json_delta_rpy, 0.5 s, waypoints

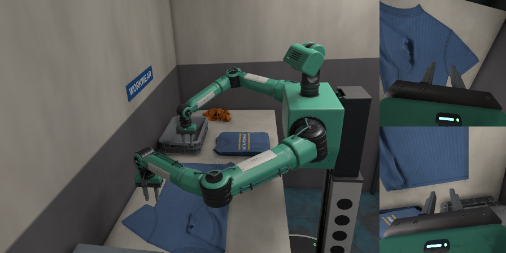R 672 -235 157, -1 0 -100, 100 1 -1, 34. L 716 294 178, 0 0 -100, 100 2 0, 36. Base. Camera 263 1292 1016, 22 -88 -43, -97 -20 -9

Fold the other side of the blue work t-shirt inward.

{"right": {"position": {"x": -1.2, "y": 0.4, "z": 1.2}, "rotation": {"roll": 0.0, "pitch": -0.1, "yaw": 0.0}}, "left": {"position": {"x": -1.2, "y": 0.7, "z": 1.1}, "rotation": {"roll": 0.0, "pitch": -0.1, "yaw": 0.0}}, "base": {"forward": 74.3, "left": -1.2, "turn_left": 0.5}}
